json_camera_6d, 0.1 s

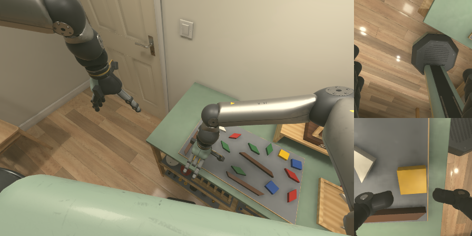R 107 186 696, -1 57 82, -53 69 -49, 45, tips 0 -32 129, 23 100 132, 0 30 131, -23 100 131. L -219 -44 533, 0 58 82, 99 14 -10, 126, tips 0 76 145, 23 -74 147, 0 -74 147, -23 -74 147. Base. Camera 731, 0 -58 -82
{"right": {"position": [0.107, 0.186, 0.696], "rotation": [0.848, 0.441, -0.296, -0.531, 0.692, -0.490], "gripper": 0.045, "thumb": [0.000, -0.032, 0.129], "index": [0.023, 0.100, 0.132], "middle": [0.000, 0.030, 0.131], "ring": [-0.023, 0.100, 0.131]}, "left": {"position": [-0.219, -0.044, 0.533], "rotation": [0.172, -0.804, 0.569, 0.985, 0.140, -0.100], "gripper": 0.126, "thumb": [0.000, 0.076, 0.145], "index": [0.023, -0.074, 0.147], "middle": [0.000, -0.074, 0.147], "ring": [-0.023, -0.074, 0.147]}, "base": [0.000, 0.000, 0.000]}

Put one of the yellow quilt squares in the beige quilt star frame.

{"right": {"position": [0.107, 0.197, 0.710], "rotation": [0.848, 0.437, -0.300, -0.531, 0.687, -0.496], "gripper": 0.045, "thumb": [0.000, -0.032, 0.129], "index": [0.023, 0.103, 0.129], "middle": [0.000, 0.030, 0.131], "ring": [-0.023, 0.104, 0.128]}, "left": {"position": [-0.219, -0.044, 0.533], "rotation": [0.172, -0.804, 0.568, 0.985, 0.141, -0.099], "gripper": 0.126, "thumb": [0.000, 0.076, 0.145], "index": [0.023, -0.074, 0.147], "middle": [0.000, -0.074, 0.147], "ring": [-0.023, -0.074, 0.147]}, "base": [0.000, 0.000, 0.000]}
